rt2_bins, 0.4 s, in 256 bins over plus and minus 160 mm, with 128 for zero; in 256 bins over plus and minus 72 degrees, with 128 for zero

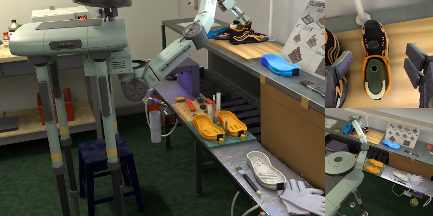R 824 356 485, 67 5 -74, 2 -100 -5, 84. Base. Camera 209 -1671 859, 8 92 -38, 99 -10 -5

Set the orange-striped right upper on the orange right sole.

0 140 132 128 131 128 125 76 128 128 128
